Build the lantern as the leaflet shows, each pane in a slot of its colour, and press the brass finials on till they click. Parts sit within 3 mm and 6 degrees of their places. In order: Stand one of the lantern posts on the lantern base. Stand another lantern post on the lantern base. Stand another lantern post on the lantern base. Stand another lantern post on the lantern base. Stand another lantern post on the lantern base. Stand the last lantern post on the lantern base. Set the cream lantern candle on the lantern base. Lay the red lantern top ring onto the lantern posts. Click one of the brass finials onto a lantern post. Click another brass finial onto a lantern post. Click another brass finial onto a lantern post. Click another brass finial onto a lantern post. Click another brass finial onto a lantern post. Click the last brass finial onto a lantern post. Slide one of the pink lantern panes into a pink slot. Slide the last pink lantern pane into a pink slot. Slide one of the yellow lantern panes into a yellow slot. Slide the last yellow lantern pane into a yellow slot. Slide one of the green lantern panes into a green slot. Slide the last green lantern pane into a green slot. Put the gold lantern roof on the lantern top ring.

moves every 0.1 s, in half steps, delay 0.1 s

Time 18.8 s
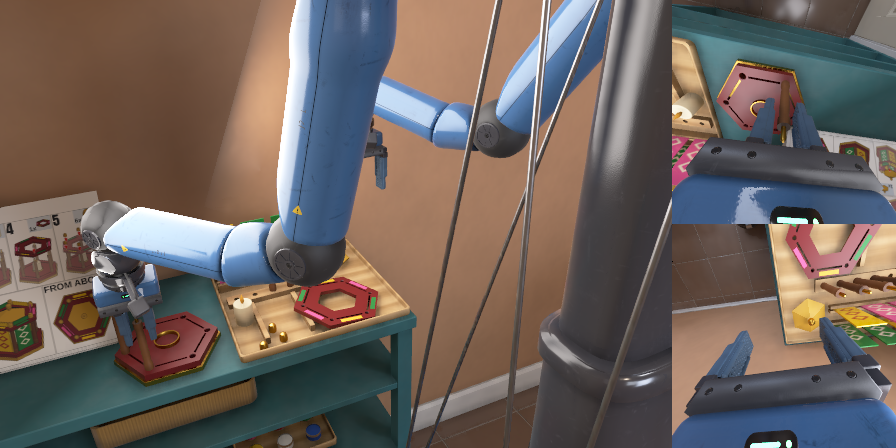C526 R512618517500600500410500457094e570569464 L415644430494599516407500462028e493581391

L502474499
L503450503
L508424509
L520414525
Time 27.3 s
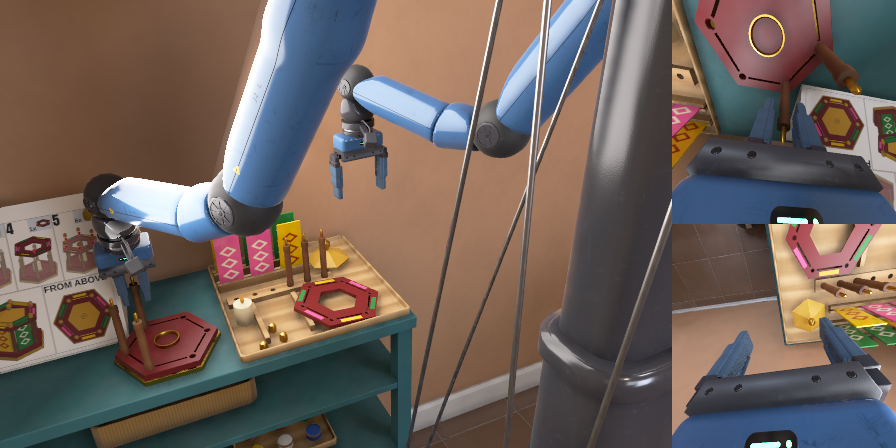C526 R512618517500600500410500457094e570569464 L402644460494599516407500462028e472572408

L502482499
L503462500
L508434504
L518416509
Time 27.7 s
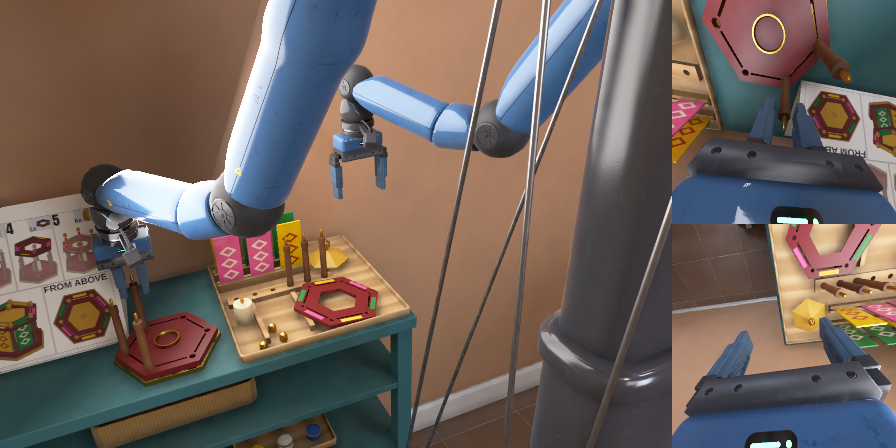C526 R512618517500600500410500457094e570569464 L403638460493599516407500462028e473573408

L542418520
L565430532
L582456541
L592480547
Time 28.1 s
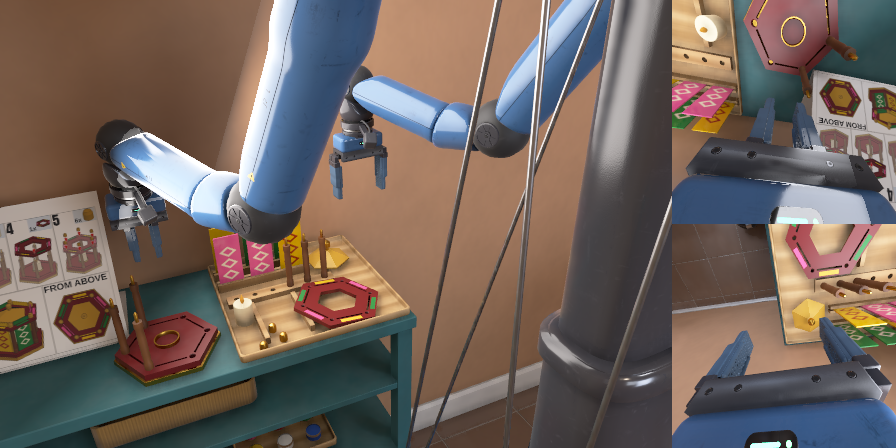C526 R512618517500600500410500457094e570569464 L413621465493598516408500462028e478575407

L596500548
L596512548
L596516548
L595516547
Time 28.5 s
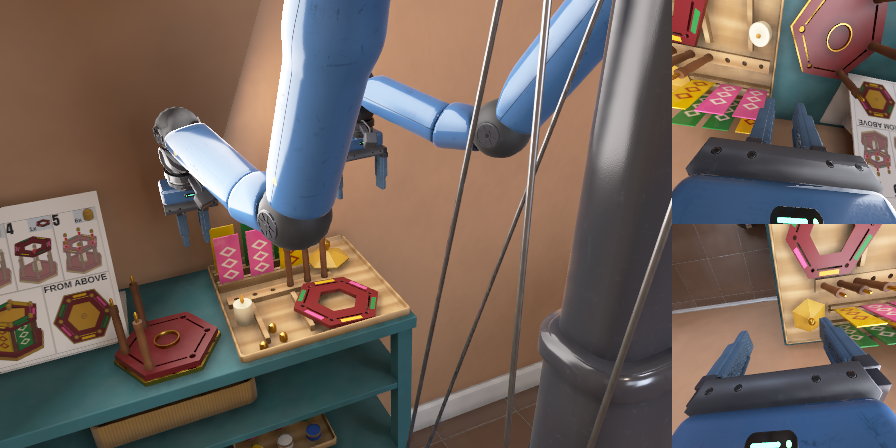C526 R512618517500600500410500457094e570569464 L431621475493599516408500462028e488578407

L593516548
L593516548
L592516547
L587516543
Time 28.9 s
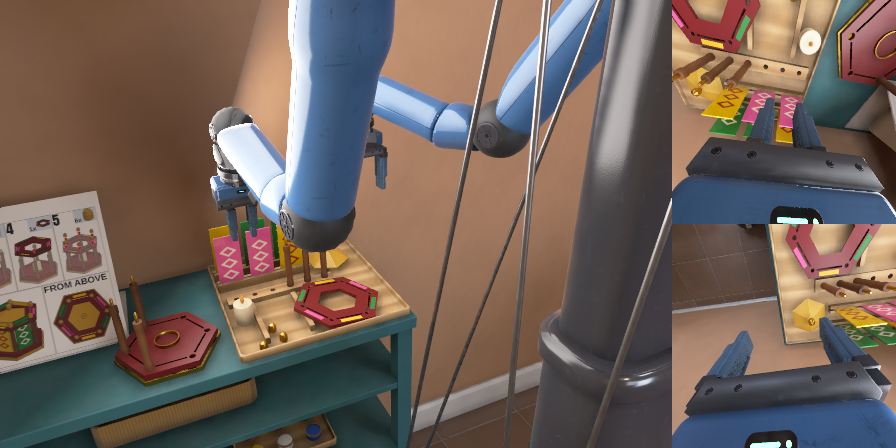C526 R512618517500600500410500457094e570569464 L455626487493599516408500462028e496579408

L572512534
L553508527
L536506519
L523504512
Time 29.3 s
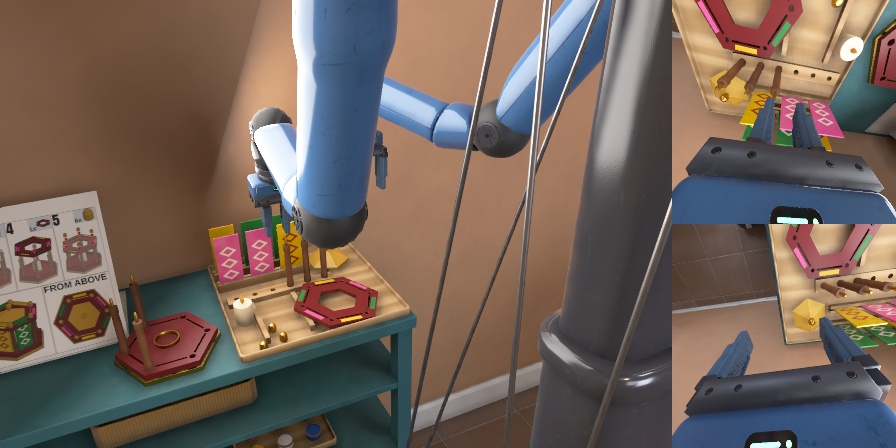C526 R512618517500600500410500457094e570569464 L469628494493599516408500462028e500579410

L512502506
L507502502
L504502502
hold
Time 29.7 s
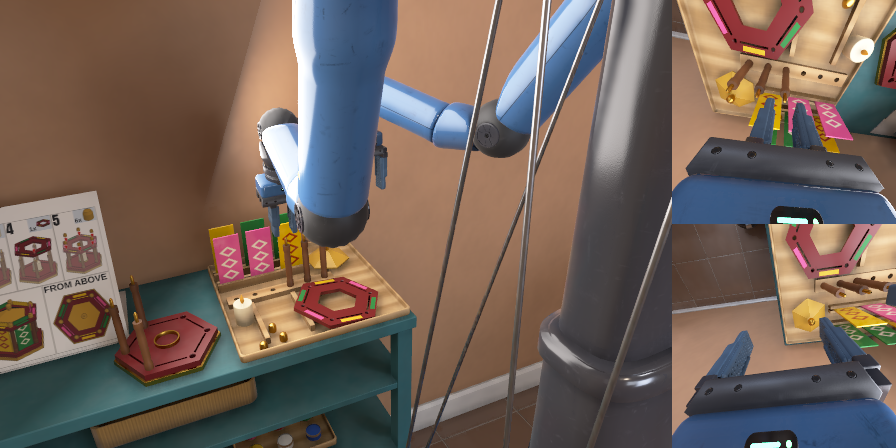C526 R512618517500600500410500457094e570569464 L472629495493599516408500462028e500579410

hold
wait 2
L499512498
L499528498
L499540498
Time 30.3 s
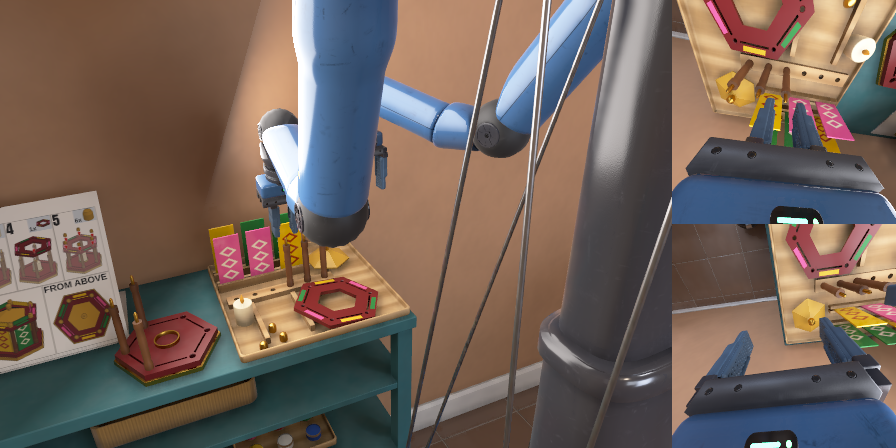C526 R512618517500600500410500457094e570569464 L472630495494599516407500462028e500579410

L499548498
L500546500
L500540500
L502528499
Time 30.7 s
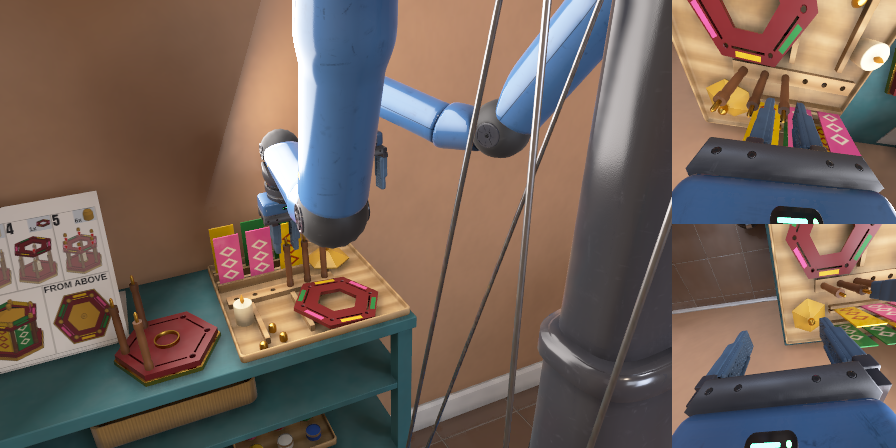C526 R512618517500600500410500457094e570569464 L471640495494599516407500462028e500579410

L502520499
L500512500
L500506500
hold
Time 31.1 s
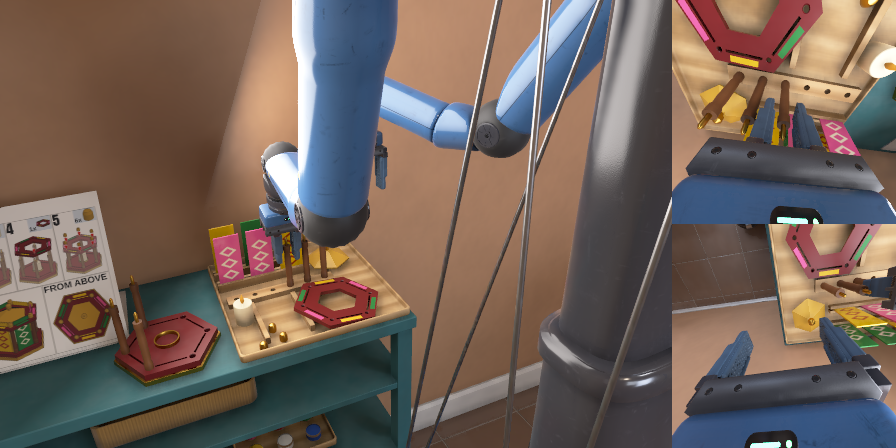C526 R512618517500600500410500457094e570569464 L471645495494599516407500462028e500579410

hold
L500500500500500500472
hold
hold
hold
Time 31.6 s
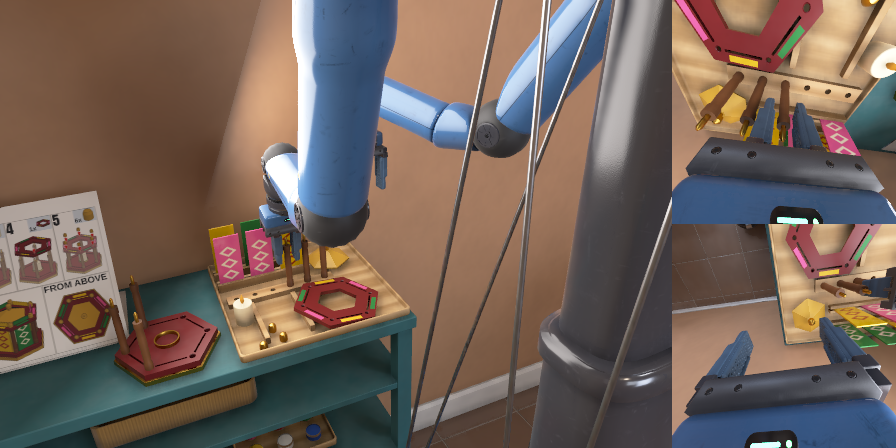C526 R512618517500600500410500457094e570569464 L471645495494599516407500462021e500579411

hold
hold
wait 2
L500486500
L499468496
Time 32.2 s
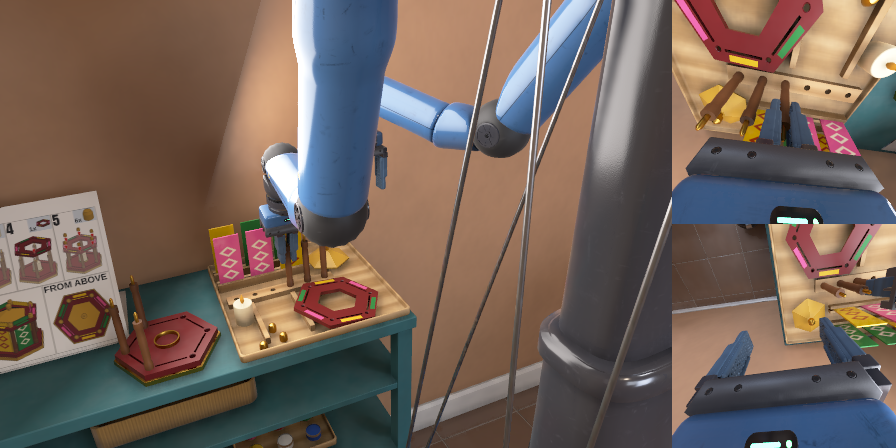C526 R512618517500600500410500457094e570569464 L471645495494599516407500462014e500579411

L489448480
L477436465
L462444443
L452458428
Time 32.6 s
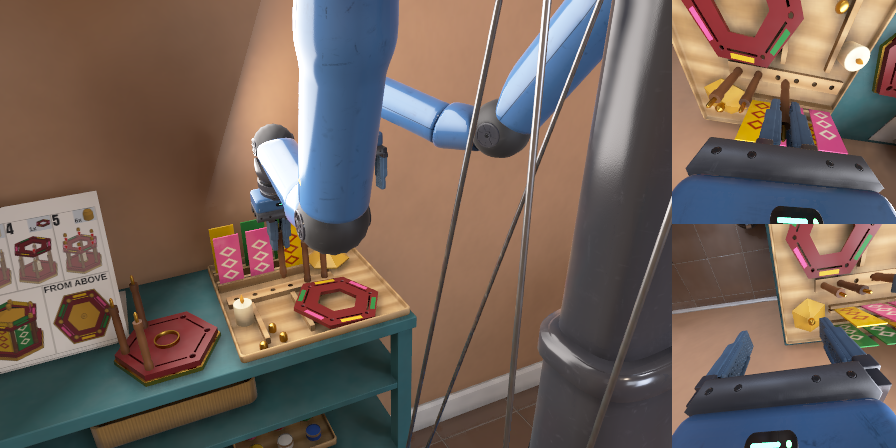C526 R512618517500600500410500457094e570569464 L468633490493598516407500462014e501580407

L447472419
L443482417
L442488416
L445490416
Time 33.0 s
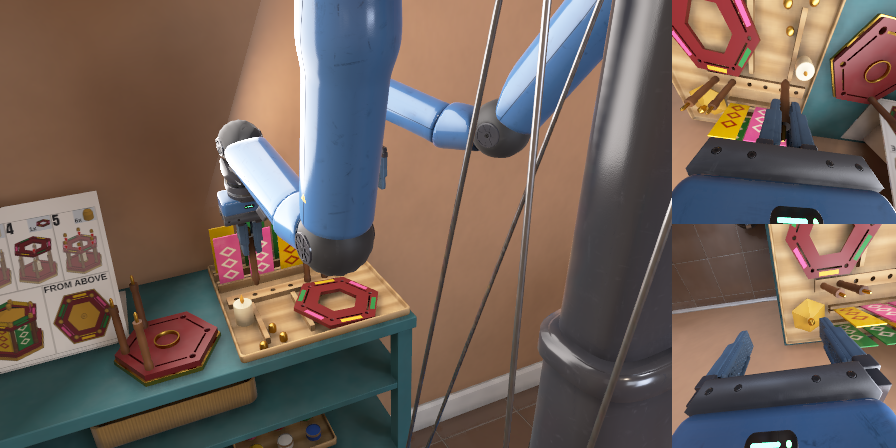C526 R512618517500600500410500457094e570569464 L456628472494598516407501462014e501582397

L445492416
L443494417
L443500417
L444508419
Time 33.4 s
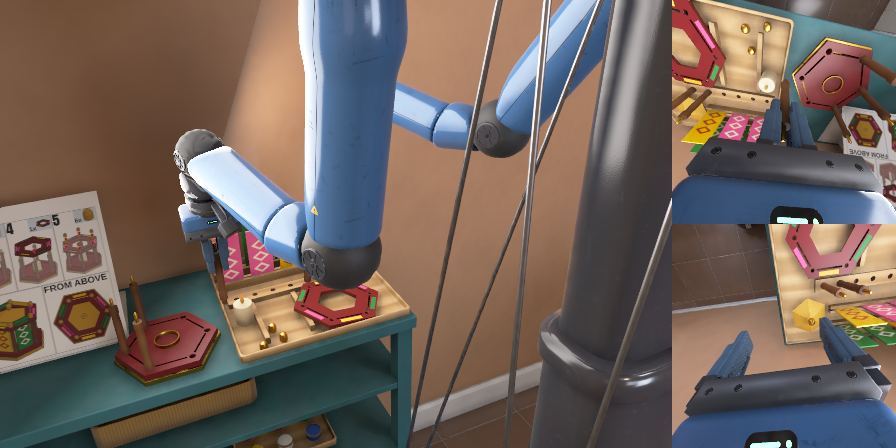C526 R512618517500600500410500457094e570569464 L443626454494598516407501462014e503583390

L449522425
L457536437
L472542459
L485540479
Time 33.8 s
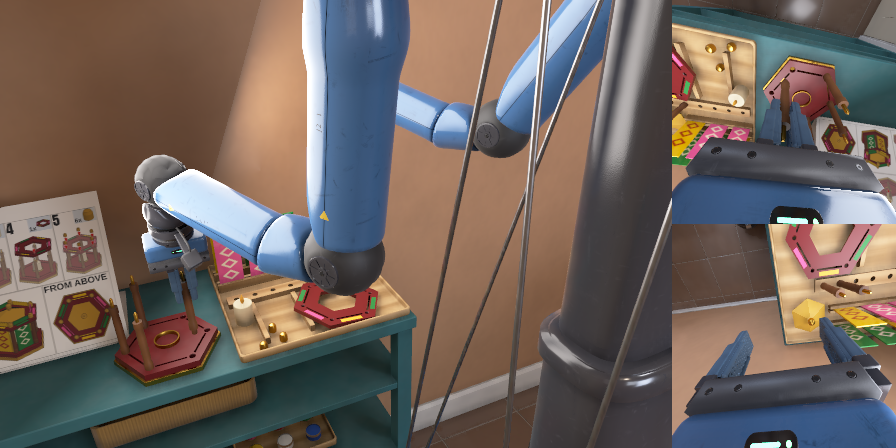C526 R512618517500600500410500457094e570569464 L433632439494598516407501462014e504583388

L495532491
L497524497
L499514498
L500508500
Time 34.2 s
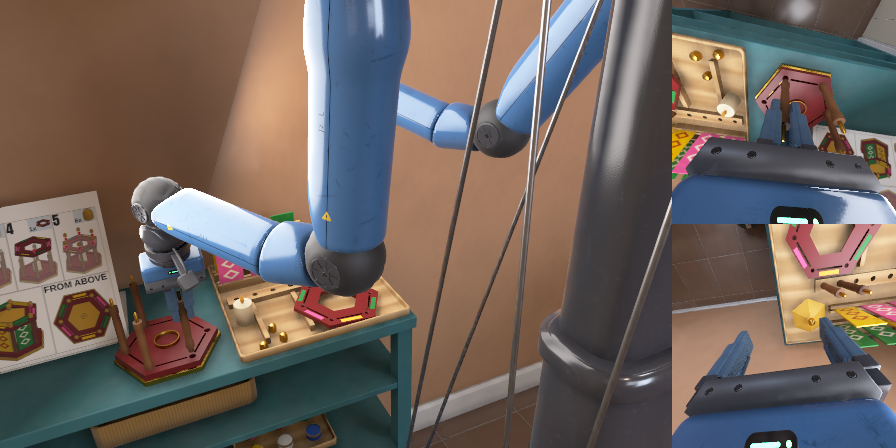C526 R512618517500600500410500457094e570569464 L432638437494599516407500462013e505583387

hold
hold
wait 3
L500506500
L502516499
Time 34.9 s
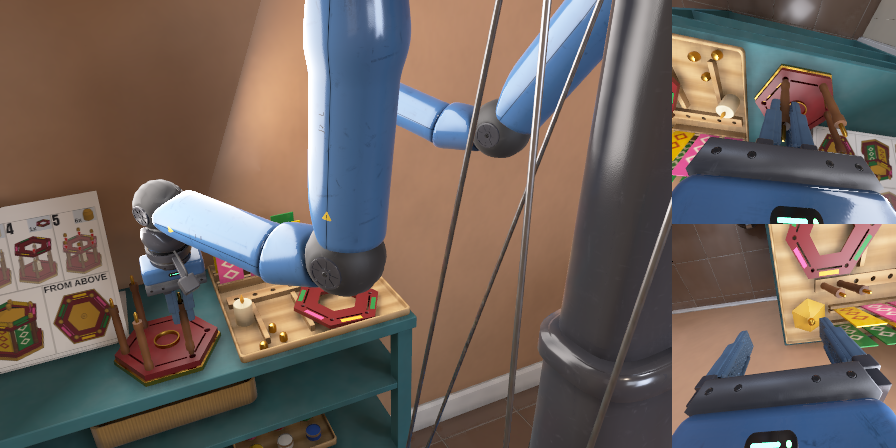C526 R512618517500600500410500457094e570569464 L432639437494599516407500462013e505583387

L502520499
L502520499
L500512500
hold
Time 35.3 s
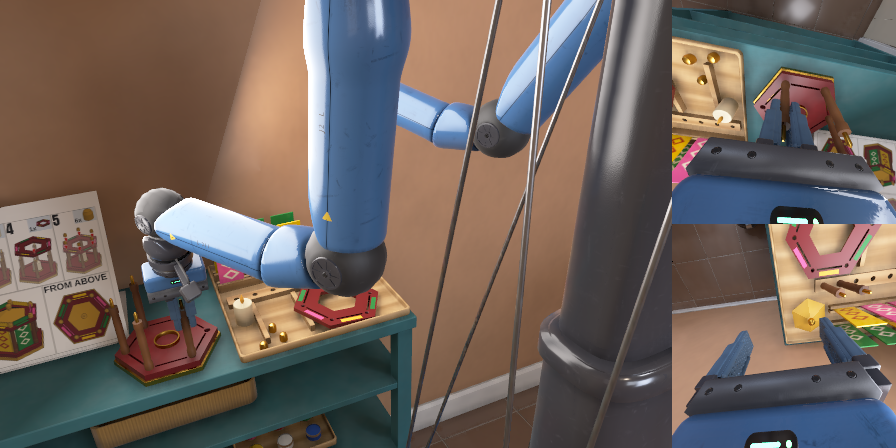C526 R512618517500600500410500457094e570569464 L432643437494599516407500462013e505583387

hold
L500500500500500500514
hold
hold
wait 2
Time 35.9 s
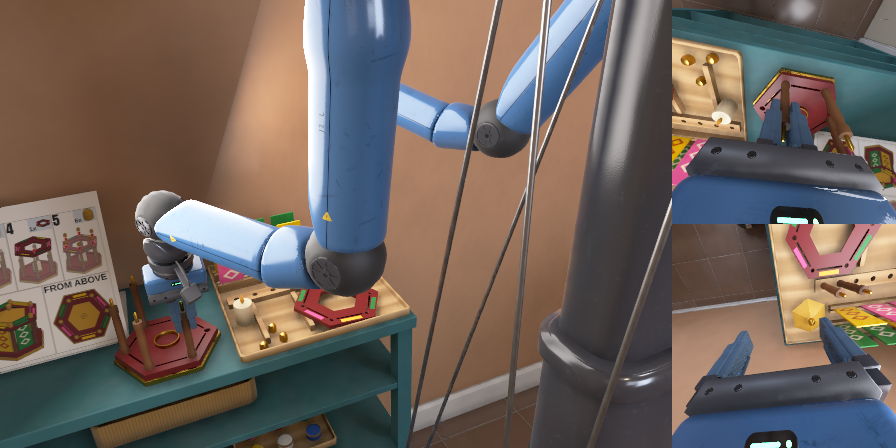C526 R512618517500600500410500457094e570569464 L432643437494599516407500462017e505583387

hold
L500490500
L500474500
L504450505
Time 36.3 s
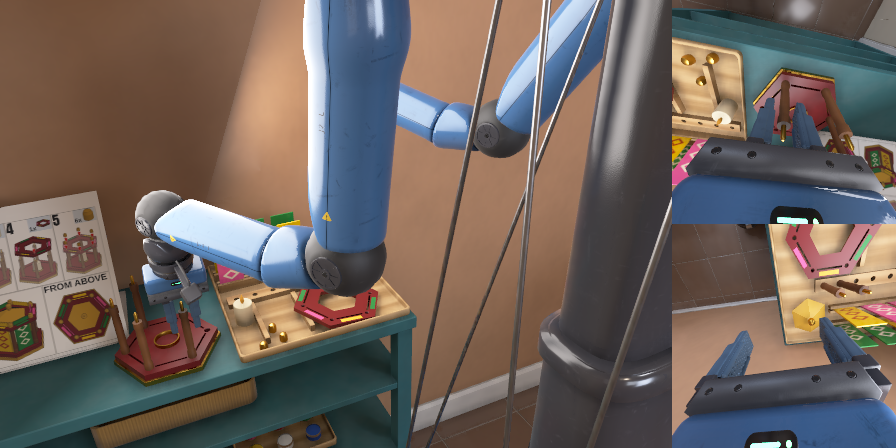C526 R512618517500600500410500457094e570569464 L432643437494599516407500462027e505583387

L509422511
L520412525
L538422547
L553444565
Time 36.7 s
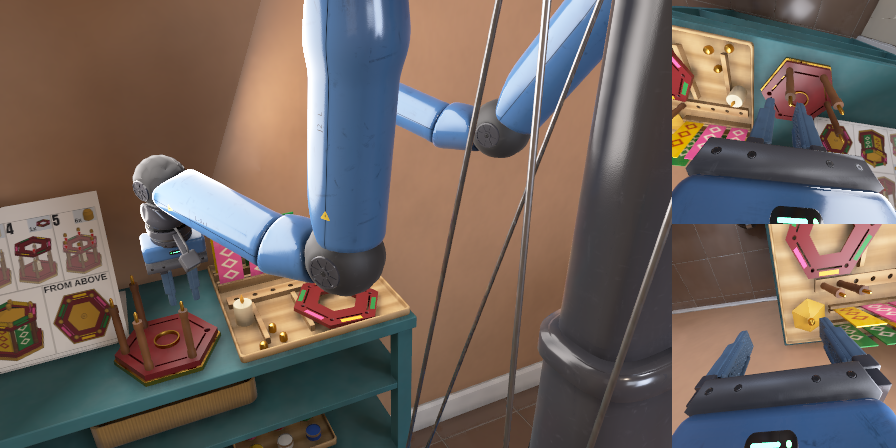C526 R512618517500600500410500457094e570569464 L434628440493599516408500462027e504583388

L560470577
L565492584
L567508585
L567514585
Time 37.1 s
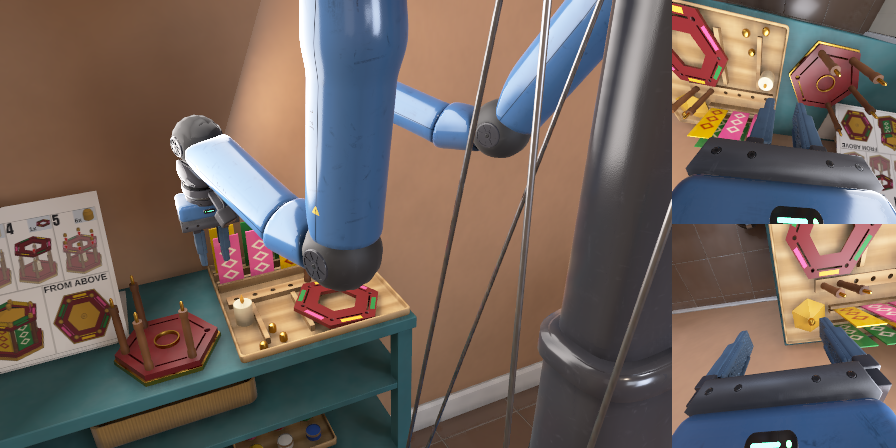C526 R512618517500600500410500457094e570569464 L445620454493599515408500462027e504583390

L567516585
L567518585
L567518585
L567518585
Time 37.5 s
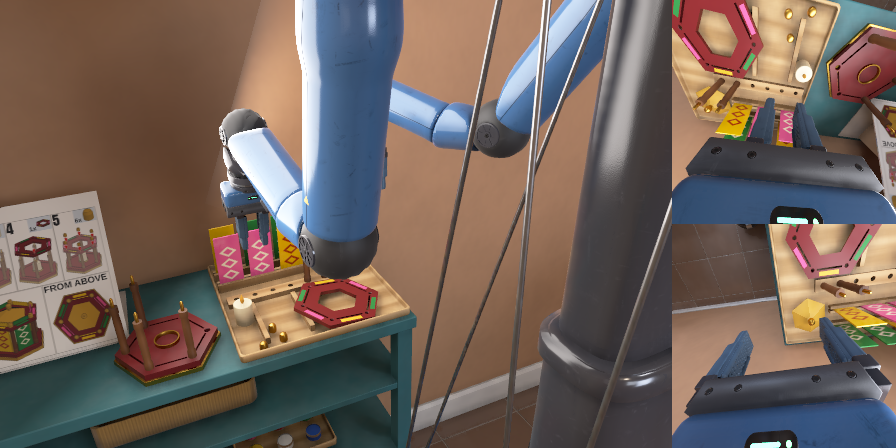C526 R512618517500600500410500457094e570569464 L461623474493599515408500462027e502582397

L564518582
L556514573
L545510556
L532508539
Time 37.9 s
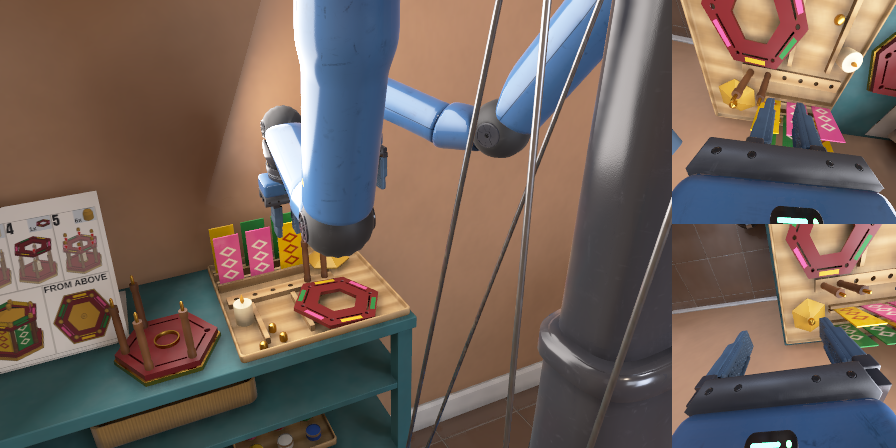C526 R512618517500600500410500457094e570569464 L475627492493599515408500462027e502580407

L521506526
L513504516
L506502508
L504500505
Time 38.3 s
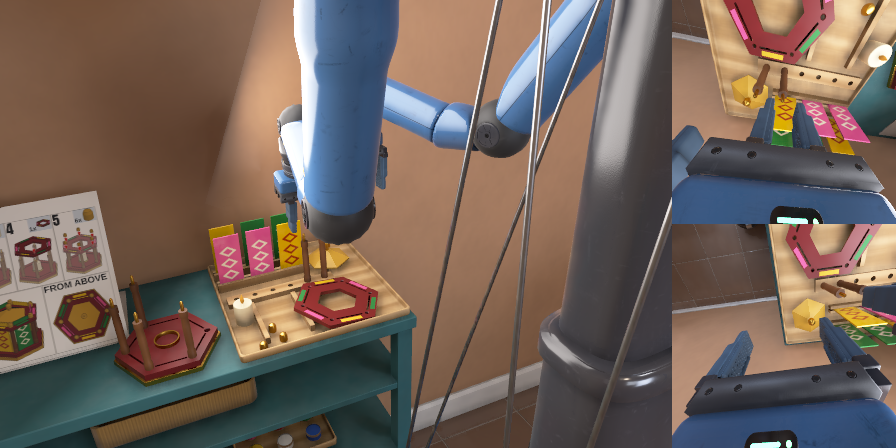C526 R512618517500600500410500457094e570569464 L480629499493599516408500462027e502579412

hold
hold
hold
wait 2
L499514498
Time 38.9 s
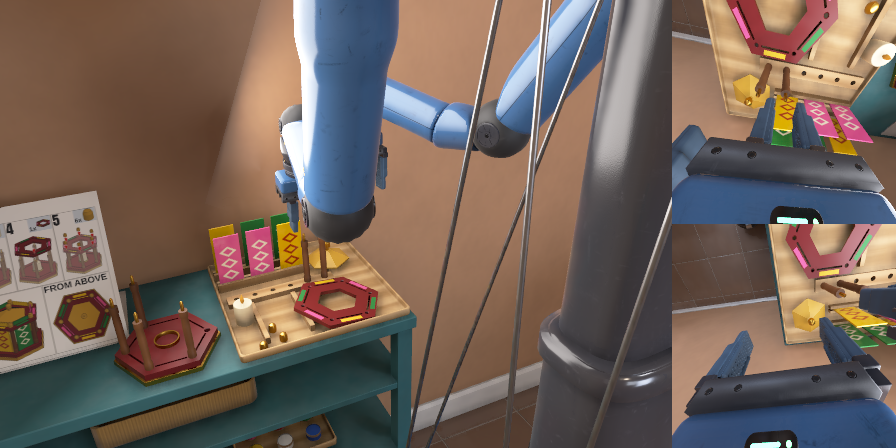C526 R512618517500600500410500457094e570569464 L481629499494599516407500462027e502579412

L499530498
L502542499
L502548499
L500546500501500502500
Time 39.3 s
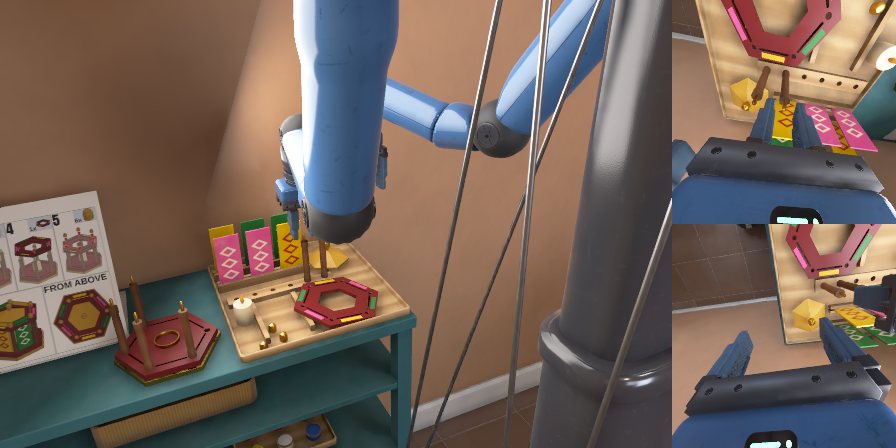C526 R512618517500600500410500457094e570569464 L481634499494599516408500462027e503579412

L500540500
L500530500
L500520500
L500510500
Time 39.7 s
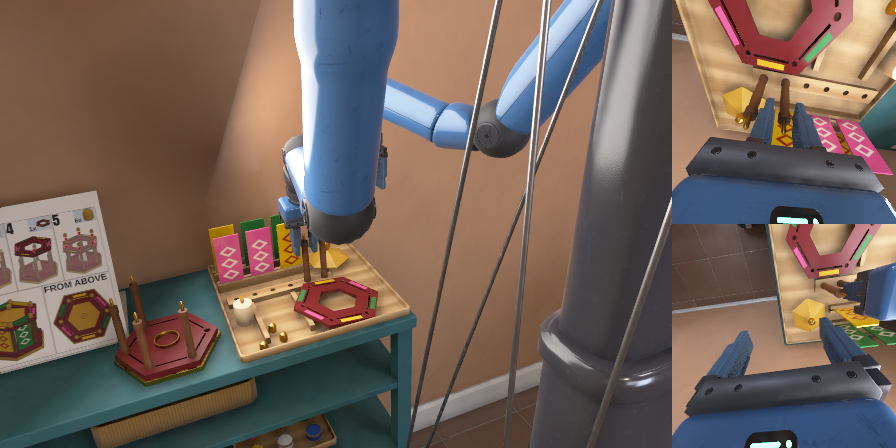C526 R512618517500600500410500457094e570569464 L481644499493598516408500462027e503579412

L500506500
hold
hold
L500498500500500500472
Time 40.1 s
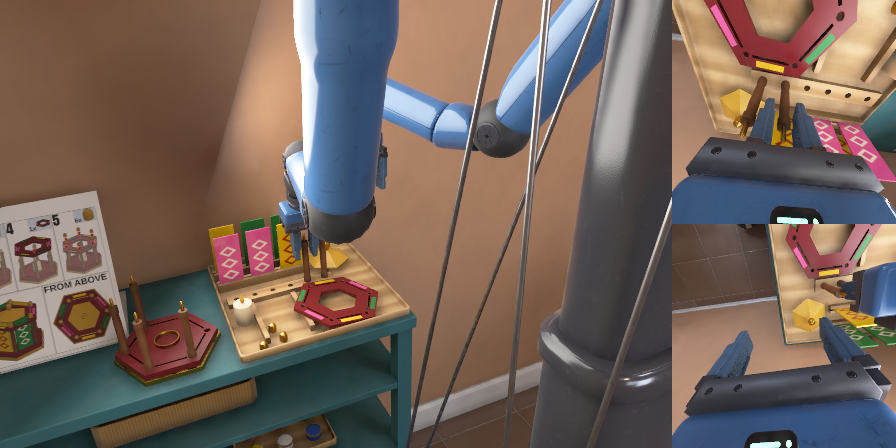C526 R512618517500600500410500457094e570569464 L481645499493598516408500462027e503579412

L500500500
hold
hold
hold
hold
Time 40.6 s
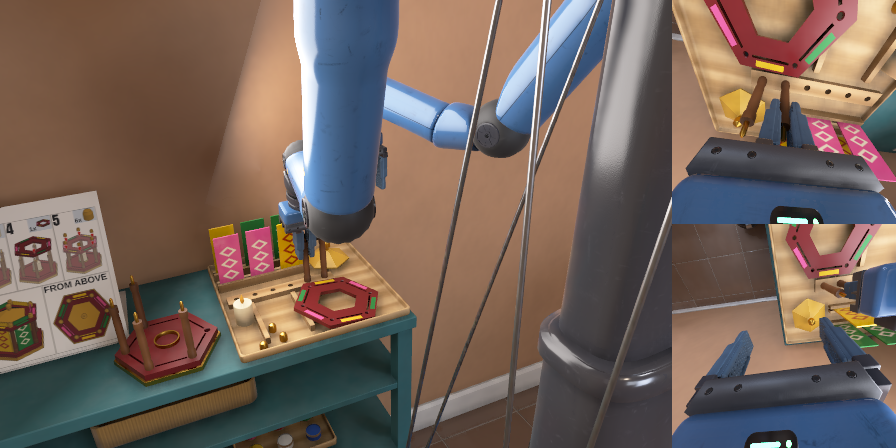C526 R512618517500600500410500457094e570569464 L481646499493598516408500462014e503579412

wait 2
L500486497
L496472495
L476464486
L451462475
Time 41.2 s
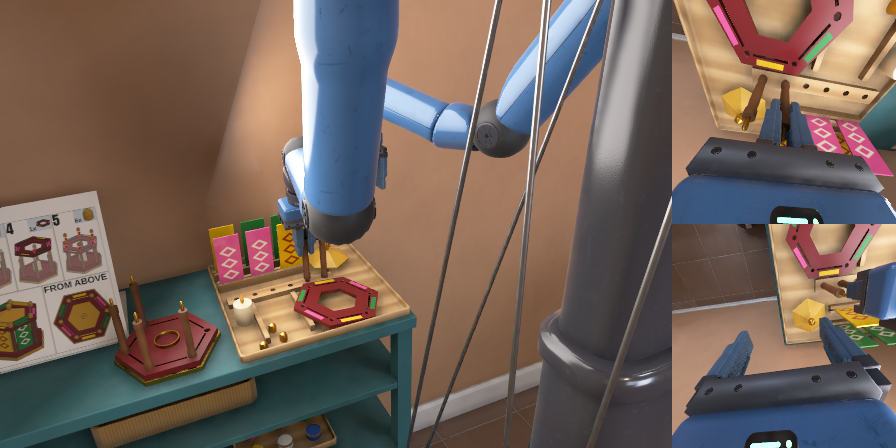C526 R512618517500600500410500457094e570569464 L480643499493598516407500462014e503579411

L431474463
L417488454
L410496452
L411500454
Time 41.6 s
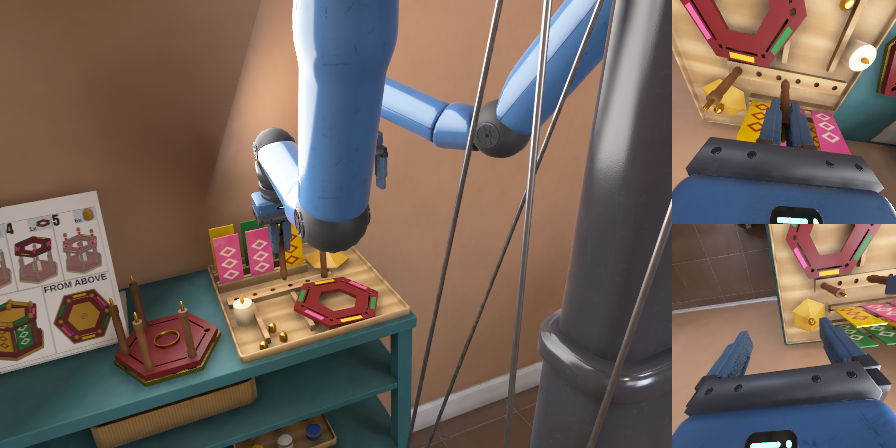C526 R512618517500600500410500457094e570569464 L466637491493598516407500462014e500580407

L411502454
L411504454
L411504454
L413504453
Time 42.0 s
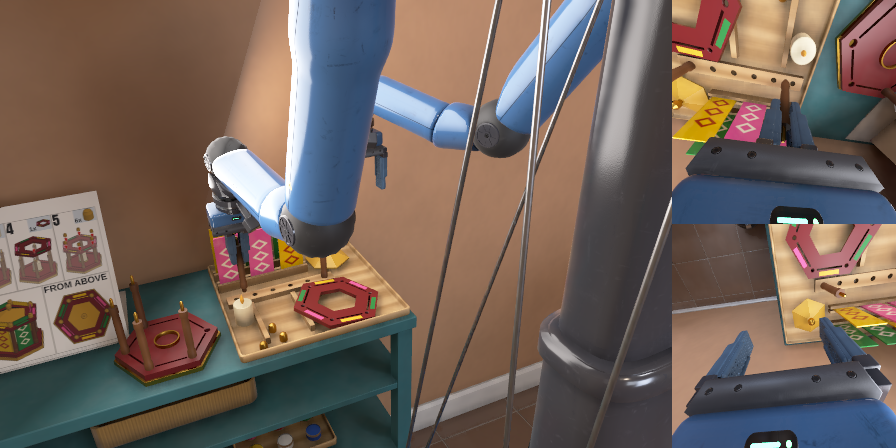C526 R512618517500600500410500457094e570569464 L446637481494598516407500462014e495580405

L418504456
L424502461
L439502470
L455502477
